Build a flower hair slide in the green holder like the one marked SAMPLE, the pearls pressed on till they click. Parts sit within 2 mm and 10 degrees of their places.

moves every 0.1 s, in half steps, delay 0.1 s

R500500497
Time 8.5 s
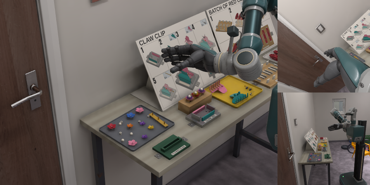C533 R518664543403516485485503599096t515488623i521606624m504606625r487607622l472604602e592621591

Rm500498500
Ri498500500m500481499r500489501l500498501
Ri496500500m500456485r500458494l502476507
Ri495500500m502446462r502437467l506446496
Rm502460457r503451448l507440468
Ri498500500m502484470l505463455
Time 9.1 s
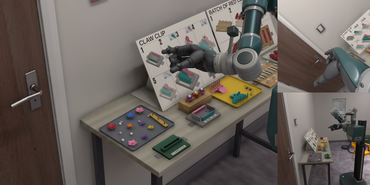C533 R518664543403516485485503599076t515488623i517605624m505552598r489549601l476561605e591621591

Rl501490466
Rm500499494l500500486
Ri500499500m500500496r500501495l500501494
R502500506t500506501i500494501m500500497
R500500520t500511501i500489501
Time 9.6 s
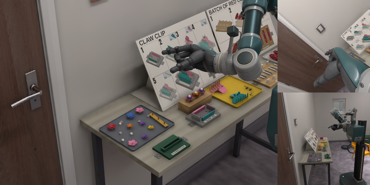C533 R518664543403516485485503599071t515488623i515604624m506544575r490540568l479538561e591621591

R500500523t500512501i500486498r500500499
Rt500511499i500486492
Rt500511493i500486484
Rt500513485i500489486
Rt500510484i501490491
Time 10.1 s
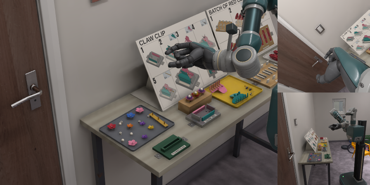C533 R518664547403516485485503599035t516511617i516578610m506544575r490540566l479539560e593621595

Rt501508489i502490497
Rt501511495i501495499
R502498496t501510498i500495500
Rt500503499i501495499m500500499r500500499l500500499
Rt501511496i503484493m500500497r500500497l501501498
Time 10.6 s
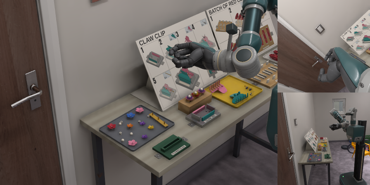C533 R518663547403516485485503599017t517524606i517569607m506544574r490540566l479539560e593621595

Rt500499500i500500501m501500500r500499500l501500500
Rt500500501i499501501m500500501r500500501l500500501
Ri498508503
R500504497499500498500
R500510497498500494500
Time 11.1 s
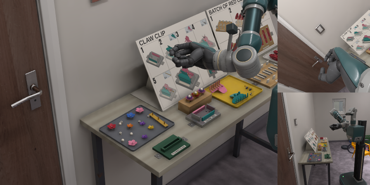C533 R518664547403517485485503599014t517526606i517567607m506544574r490540566l478539560e593621595

R499520498494500489500
R499530498491500484500e497508512
R500540500486500478500e498510514
R502548499482498473500e497512520
R505556496478498467500e495518526
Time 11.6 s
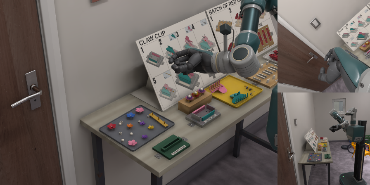C533 R518671547406528483486514598015t517526606i517568607m506544574r490540566l478539560e592623597

R510564490472498463500e493524530
R515570484467496460500e492528533
R522572476462494456500e492530536
R529570468458494454500e492534539
R536564458451494451500e493538540
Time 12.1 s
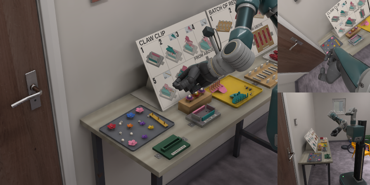C533 R523692542423553465494549587015t517526606i517568607m506544574r490540566l478539560e590631606

R541554447444494452500e494542542
R545542439437494452500e495546544
R544526432433496453500e496550545
R541504427426498455500e499554546
R535480426420502457500e501558544
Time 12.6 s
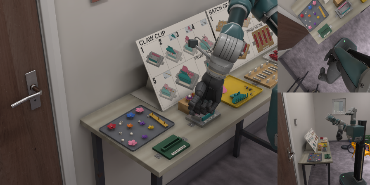C533 R533701527445552434517583552015t517526606i517568607m506544574r490540566l478539560e589639614

R524458432416506458500e502562546
R509436441413512460500e504566545
R489420458410520463500e508570544
R469408478411528464500e510572543
R448404504412534466500e513572540
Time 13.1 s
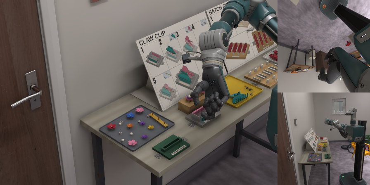C533 R534682513445504416551581471015t517526606i517568607m506544574r490540566l478539560e590657627

R428410531414540465500e516574538
R413422560418548464500e519578536
R402442586422552463500e521576532
R397466609427556459500e527570530
R396496628434560455500e530566527
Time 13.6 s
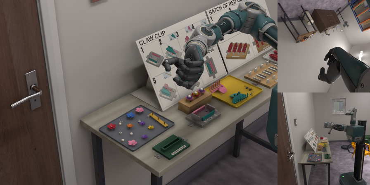C533 R513664529416479450544527414015t517526606i517568607m506544574r490540566l478539560e594671634

R404524639441560451500
R416554642449558448500
R434580642454556445500e532562516
R452600636458552444500e532558513
R471616624464546442500e533556510
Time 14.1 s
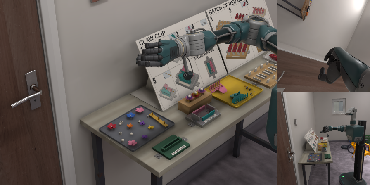C533 R490680572402516508487468406015t517526606i517568607m506544574r490540566l478539560e604689640

R490624610469542441500e536546511
R508628594471536442500e537540510
R523628578473530443500e536536508
R535618564474524445500e531532504
R543610548478520447500e527530502
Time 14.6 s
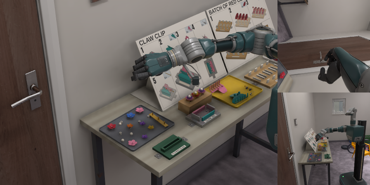C533 R493711595425562523446463425015t517526606i517568607m506544574r490540566l478539560e611698642

R548598537480516453500e527524502
R549586526480512457500e524518502
R549574519484508462500e524518502
R544560509486506468500e517518500
R539548506487504472500e514514499
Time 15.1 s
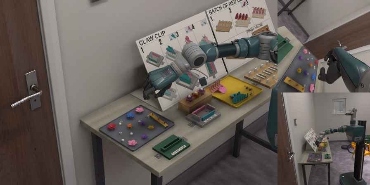C533 R508737604460590515425477438015t517526606i517568607m506544574r490540566l478539560e619706643

R532538503490502477500e513510500
R526526501492502483500
R518518497494502489500
R509508498
R503502498
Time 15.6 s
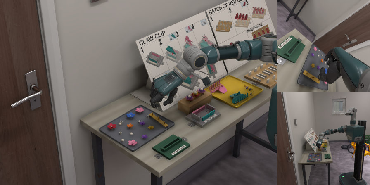C533 R514744604472596509421483441015t517526606i517568607m506544574r490540566l478539560e622707643

hold
hold
R498496507498500491500
R496496518495500484500
R495504534491500472500
R495520544488498464500
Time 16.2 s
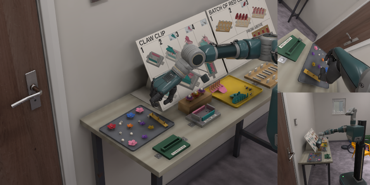C533 R514744606478597508420486441015t517526606i517568607m506544574r490540566l478539560e620706643

R495544536489498468500
R498566521493500480500
R502566506497500490500
R503548500
R500530497
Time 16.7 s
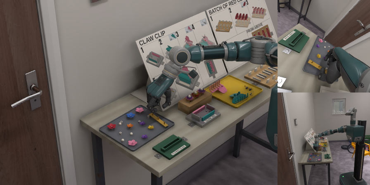C533 R514757614500600499419500441015t517526606i517568607m506544574r490540566l478539560e613710640

R499518498
R499510498
hold
hold
hold
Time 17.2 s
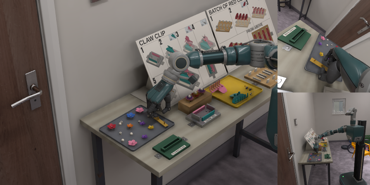C533 R514761614500600500419500441015t517526606i517568607m506544574r490540566l478539560e612711640

hold
R500502497
R499506498500502500500
R497510500
R497510500500502503500
R499510498
R500508497
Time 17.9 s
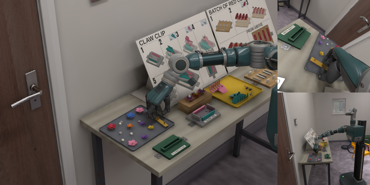C533 R513763614499600499418498442015t517526606i517568607m506544574r490540566l478539560e613713639

R502510496
R502510496
R500510497
R500508497
R500510497
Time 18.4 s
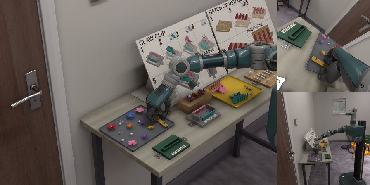C533 R513766614499600499418498442015t517526606i517568607m506544574r490540566l478539560e613714639

R500510497
R500510497
R500510497
R500498497
R500498497
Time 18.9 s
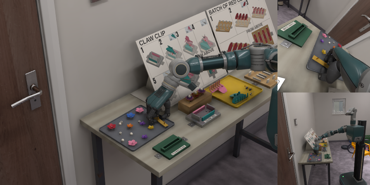C533 R513768614498600499418498442014t517526606i517568607m506544574r490540566l478539560e613715639

Rt501500501
hold
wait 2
R497498500
R494496499502502499500t500503500i500498501
Rt500505500i501496501
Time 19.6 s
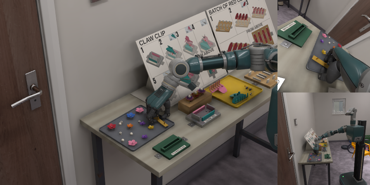C533 R513767614499600499418499442014t518526607i517568607m506544574r490540566l478539560e612715639

R498496497i501495500
Ri501495500
Ri500495500
Rt500501500i500495500
Rt500502500i500495500
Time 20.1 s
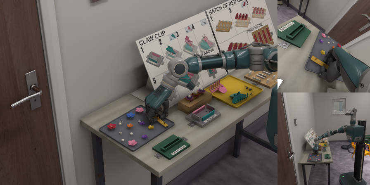C533 R512767614499600500418499443006t518531607i518561608m506544574r490540566l478539560e612714638

Rt500503500i501495500
Rt500500499i500498499
Rt500502498i500497497m500500498r500500498l500500498
Rm500500497r500500497l501500497
Rt500504498i501496498m500500497r500500497
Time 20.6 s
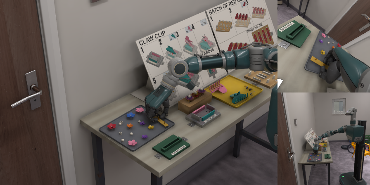C533 R512767614499600500418499443005t518532607i518558608m506544573r490540565l478539559e612714638

Rm500500497r500500497l501501497
R500494497m500500497r500500497
R500486497m500500497l500500498
R500476497m500500497r500501498l500501498
R500470497
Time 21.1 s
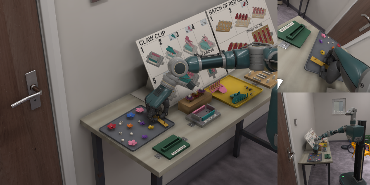C533 R512765614499600500418499443004t518532607i518559608m506544568r490540561l479540555e612713639

R502472499
R500478497
R500488497
R500494497
hold
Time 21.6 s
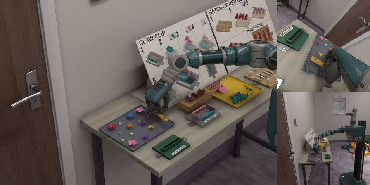C533 R512760614499600500418499443004t518532607i518559608m506544566r491541559l479541554e612712639

hold
hold
R503486490500506500500
R504474482500514500500
R509472468499532498500
R514478455497546500500
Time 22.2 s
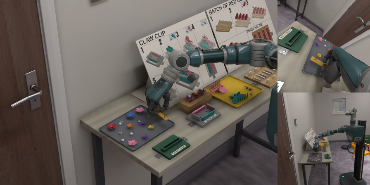C533 R513757613499600500415499447004t518532607i518559608m506544566r491541559l479541554e613710640

R517484442497556500500
R518490437497560500500
R517496435497562500500
R515498436497564500500
R516498438497564500500e464522482
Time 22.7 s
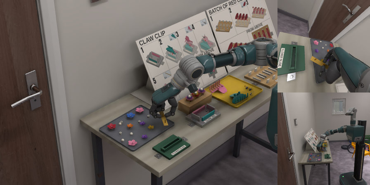C533 R517754598499600498400499498004t518532607i518559608m506544566r491541559l479541554e613712640

R516498438497564500500e452524476
R516498438497564500500e442526469
R516502438497562500500e433530460
R516504441497560500500
R517510445496556498500
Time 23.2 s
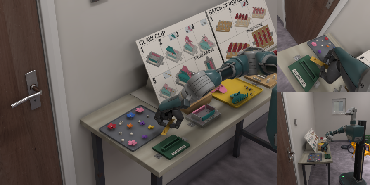C533 R521754582496600497414498552004t518532607i518559608m506544566r491541559l479541554e598719631

R512516456498544497500
R508524471500528497500
R504522485502514499500
R501516494500504500500
R500508497
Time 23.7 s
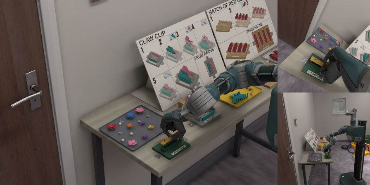C533 R523759575496600497433499574004t518532607i518559608m506544566r491541559l479541554e591725623

R502504499
hold
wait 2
R500502497500502500500
R502506499500504500500
R502510499500506500500
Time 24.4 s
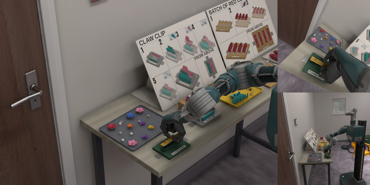C533 R523760575496600496433500574004t518532607i518559608m506544566r491541559l479541554e591726623

R502510499
R500508497i500498499r499501499
R500506497t500501500i500498500
Rt500503502i500497502m500500508r500499507l500498506
Rt500504501i500497501
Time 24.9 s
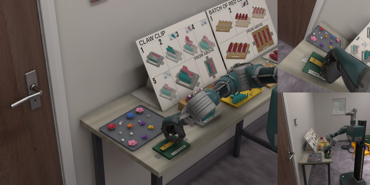C533 R523762575496600496435500576000t518536605i519554606m506544566r490542559l479541553e591727623

R502500499t500504501i500501501
Rt500500499i500498498m500500501r500500501
R500500497t500500498i501496497m500500497r500500497l500501498
R500496497i501496498l501500497
R500492497t501502499m500500497r500500497l501500497
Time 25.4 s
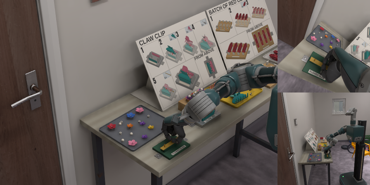C533 R523762575496600496435500576000t517537606i519553607m506543573r490540565l478539559e592727623

R500490497m500500497r500500497l501500498
R500490497m500500497l500501498
Rt500503499i500497499m500500497r500501498
R500496497m500501498l500501498
Rr499501498
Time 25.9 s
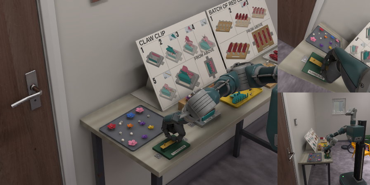C533 R523761575496600496435500576000t518537605i519552607m506543568r490541561l479540555e591726623

hold
hold
hold
hold
R497500500501492504500
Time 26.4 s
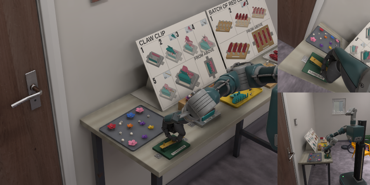C533 R523760575496600496435500576000t518538606i519552608m506544567r490541559l479541553e591726623

R495502504503484510500
R495504506502480513500
R495506504502480513500t500502500
R498504501502486509500r500500501l500500501
R499502498m500500501
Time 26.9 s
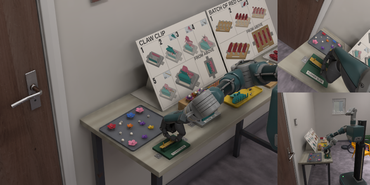C533 R522761576487599497424492565000t517537606i519552608m506544567r490541559l478541554e597726627

hold
hold
hold
R496500501496492505500
R492500503493484508500
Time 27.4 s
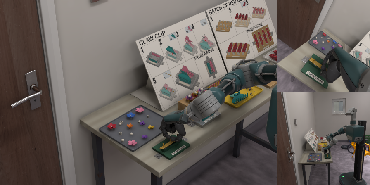C533 R521761576486599496423492563000t517537607i519552608m507544567r490541560l478541554e598726628

R495500504
hold
hold
hold
hold
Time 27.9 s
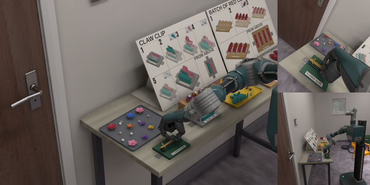C533 R521761577484598493420492559000t517537606i519552608m507544567r490541560l478541554e601725629

Rt500501499i500499499
Rt499500500i500499500
Rt500499500i500501500
Rt500498500i500502500
Rt501497500i500503500
R500500497501498502500t500496500i499503500
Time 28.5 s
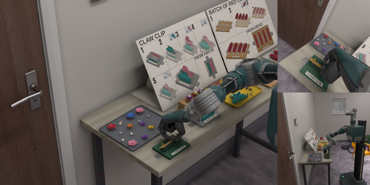C533 R521761577484598493420492559000t517535606i519554608m507544567r490541560l478541554e601725629

Rt500492501i498510500m500500502r500500502l500500502
R502500499500500500500t500490502i499512500
Rt500493501i499510500m500500502r500500502
Rt500498500m500499505r500500502l500500502
R500498497t500501499r500500502
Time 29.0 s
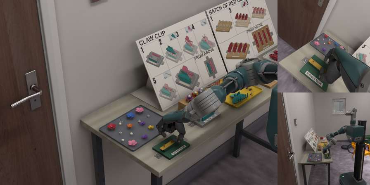C533 R521762577484598493420491559016t517525607i517567608m507544570r490541562l478541556e601725629

Rr500500502
R500496497r500500502
R500492497l501499501
R500484497r500499501
R500476497r500499501e492482506
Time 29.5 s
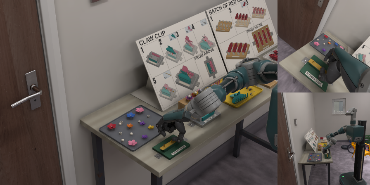C533 R521760577484598493420491559014t517526606i517568608m507543574r490541565l478540559e601725630

R505466504504500495500l501499501e488474507
R516460511509500486500e482468506
R521466514512500479500e481468504
R520484513510500480500
R514498509508500487500
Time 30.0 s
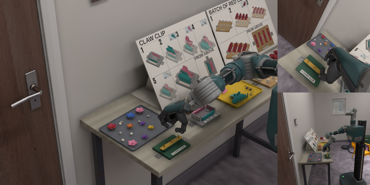C533 R524752580494600498419496559014t517526606i517568608m507543574r490540566l479539560e597719631

R508502504505500494500
hold
hold
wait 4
R494490505t500498500i500502500
R484484519
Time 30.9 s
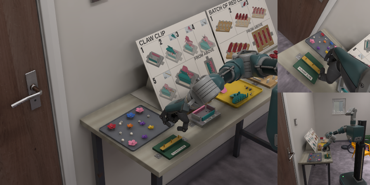C533 R526753581498600501419498559014t517526606i517568608m507543574r490540566l479539560e596717631

R468486544500498500500
R456494565500496500500
R445496581500496500500
R442500586500496500500e516480515
R440500587e508480511
